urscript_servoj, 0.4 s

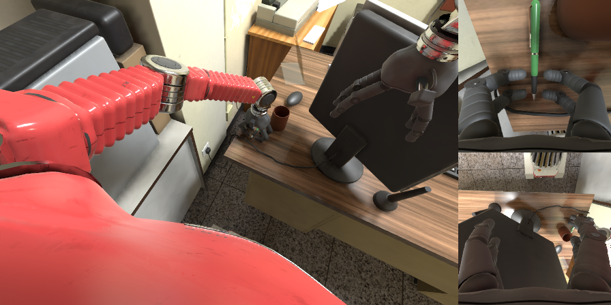R joints 91 36 -82 108 93 -98 -18, 452 -128 366, 0 0 -100, 0 100 0, 126, tips 18 -74 147, 18 74 147, -18 74 147, -18 -74 147. L joints 64 15 -98 51 -103 63 -58, 570 141 -3, 1 0 -100, -15 -99 0, 24, tips 18 20 130, 18 -20 130, -18 -20 130, -18 20 130. Torso joints 581. Camera 75 28 690, 46 22 -86, 42 -91 0
servoj([1.5924, 0.6332, -1.4342, 1.8929, 1.6265, -1.7046, -0.3067]) # right
rq_move(0) # right
set_thumb([0.018, -0.074, 0.147]) # right
set_index([0.018, 0.074, 0.147]) # right
set_middle([-0.018, 0.074, 0.147]) # right
set_ring([-0.018, -0.074, 0.147]) # right
servoj([1.1133, 0.2668, -1.7079, 0.8979, -1.7940, 1.0933, -1.0047]) # left
rq_move(206) # left
set_thumb([0.018, 0.020, 0.130]) # left
set_index([0.018, -0.020, 0.130]) # left
set_middle([-0.018, -0.020, 0.130]) # left
set_ring([-0.018, 0.020, 0.130]) # left
set_torso([0.581])

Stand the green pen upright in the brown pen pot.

servoj([1.1127, 0.2666, -1.7096, 0.8958, -1.7943, 1.0960, -1.0031]) # left
rq_move(229) # left
set_thumb([0.018, 0.014, 0.131]) # left
set_index([0.018, -0.014, 0.131]) # left
set_middle([-0.018, -0.014, 0.131]) # left
set_ring([-0.018, 0.014, 0.130]) # left
